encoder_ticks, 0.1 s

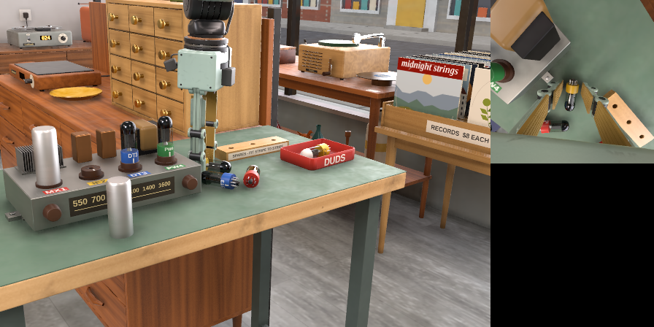R joints 18 69 48 2 62 -58, 1051 -318 28, 3 2 -100, 64 -77 0, 51. Torso joints 145. Camera 88 278 393, 76 -56 -31, -59 -81 2
2251,2836,2593,2070,2750,1383,51,145

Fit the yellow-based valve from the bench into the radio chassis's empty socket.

2251,2833,2593,2070,2753,1383,51,145
